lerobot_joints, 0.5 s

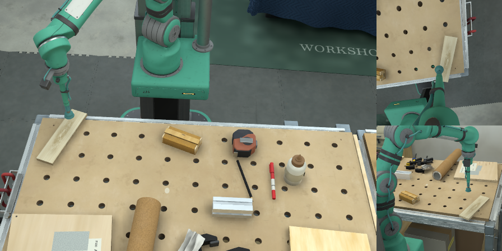R joints 33 5 19 88 -23 81 -57, 482 -273 110, 0 1 -100, 0 -100 -1, 40. Torso joints 503. Camera 1576 117 1339, -66 0 -75, -3 100 3
{"j1.pos": 33.1, "j2.pos": 5.3, "j3.pos": 18.9, "j4.pos": 87.6, "j5.pos": -22.8, "j6.pos": 81.4, "j7.pos": -56.6, "grip.pos": 100, "t1.pos": 502.7}

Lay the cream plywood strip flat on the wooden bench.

{"j1.pos": 36.3, "j2.pos": 9.5, "j3.pos": 22.8, "j4.pos": 87.1, "j5.pos": -19.7, "j6.pos": 71.2, "j7.pos": -56.0, "grip.pos": 100, "t1.pos": 502.7}
